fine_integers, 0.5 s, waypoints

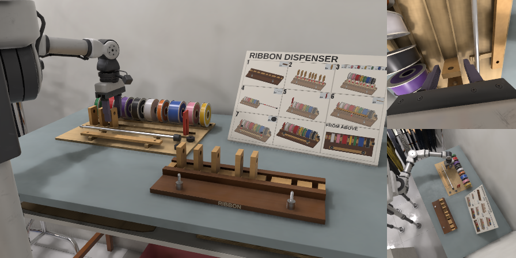R 764 260 54, 0 -1 -100, -99 -14 0, 56. Base. Camera -62 -500 383, 83 45 -33, 47 -88 -2
76427,26045,5392,23652,-20617,54,5648,0,0,0

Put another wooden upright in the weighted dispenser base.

76444,26030,5372,23700,-20662,-32,2948,-15,2,0
